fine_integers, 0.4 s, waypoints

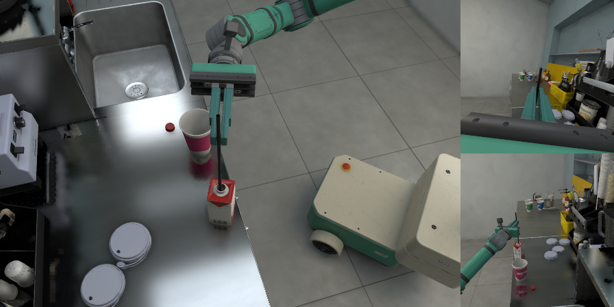R 297 597 285, -46 89 -2, 89 46 1, 7. Camera 87 927 788, 28 -50 -82, -87 -49 0
29661,59667,28451,-8630,-14195,-8502,690

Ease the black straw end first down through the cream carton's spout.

29320,60039,22394,-8627,-14205,-8469,829
